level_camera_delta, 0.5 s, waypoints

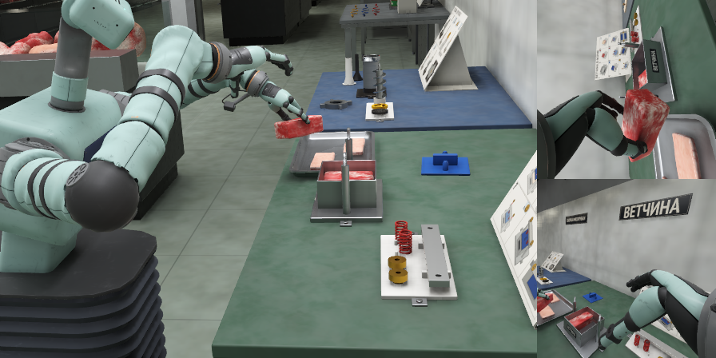R -30 226 1238, 20 67 71, 92 -38 10, 81, tips 13 -10 103, 18 89 104, 3 90 105. L 45 411 1681, 56 78 28, -61 16 78, 35, tips 13 -7 104, 12 -71 105, 5 -37 54. Base. Camera 558, -2 31 95, 100 6 0

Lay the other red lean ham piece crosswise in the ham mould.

R500500500500500500500 L528476403493542494485t498489500i501510500m500499499
